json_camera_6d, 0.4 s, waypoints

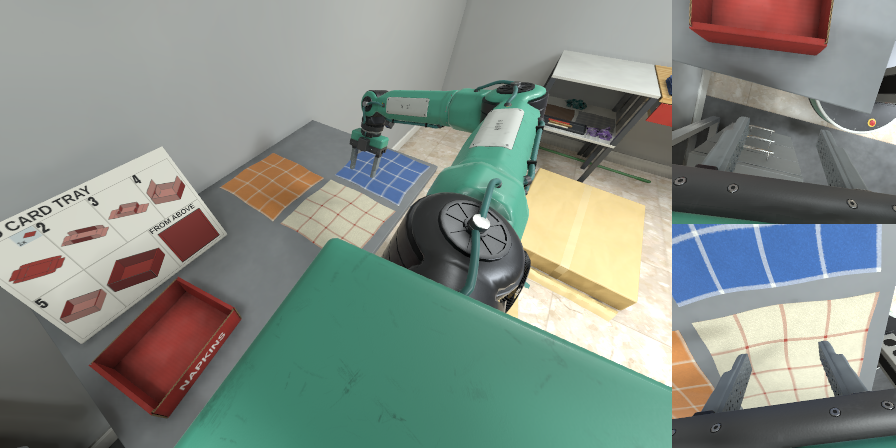R 90 -184 893, -14 79 60, 81 44 -39, 69. L -435 355 373, 13 46 88, 87 38 -32, 69. Base. Head -60 49. Camera 1524, 0 -66 -75
{"right": {"position": [0.090, -0.184, 0.893], "rotation": [0.570, -0.429, 0.701, 0.810, 0.437, -0.391], "gripper": 0.069}, "left": {"position": [-0.435, 0.355, 0.373], "rotation": [0.485, -0.801, 0.352, 0.866, 0.381, -0.325], "gripper": 0.069}, "base": [0.000, 0.000, 0.000], "head": [-1.052, 0.851]}

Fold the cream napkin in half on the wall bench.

{"right": {"position": [0.079, -0.177, 0.887], "rotation": [0.567, -0.430, 0.703, 0.812, 0.434, -0.389], "gripper": 0.069}, "left": {"position": [-0.435, 0.355, 0.374], "rotation": [0.485, -0.801, 0.351, 0.865, 0.381, -0.325], "gripper": 0.069}, "base": [0.001, -0.010, -0.007], "head": [-1.049, 0.851]}
